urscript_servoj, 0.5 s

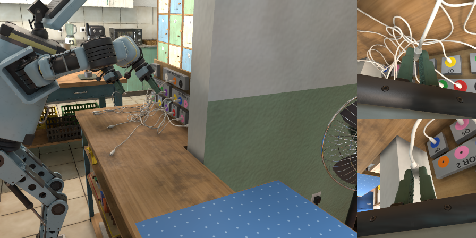R joints 143 51 -112 115 69 -86 97, 552 -310 242, 51 -33 -80, 55 84 1, 11. L joints 95 42 -72 121 63 -71 31, 495 80 144, 39 -42 -82, 73 69 0, 11. Torso joints 425. Base. Camera 62 -1471 568, 43 83 -35, 89 -45 3
servoj([2.4961, 0.8849, -1.9609, 2.0080, 1.2032, -1.5015, 1.6933]) # right
rq_move(229) # right
servoj([1.6600, 0.7322, -1.2511, 2.1193, 1.0960, -1.2381, 0.5365]) # left
rq_move(229) # left
set_torso([0.425])
set_base([0.000, 0.000, 0.0000])

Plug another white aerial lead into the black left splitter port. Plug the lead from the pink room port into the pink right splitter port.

servoj([2.4175, 0.8913, -1.9552, 1.9646, 1.1213, -1.2867, 1.4684]) # right
rq_move(255) # right
servoj([1.7037, 0.6799, -1.2512, 2.0040, 0.9639, -1.3587, 0.8363]) # left
rq_move(255) # left
set_torso([0.424])
set_base([0.000, 0.000, 0.0001])
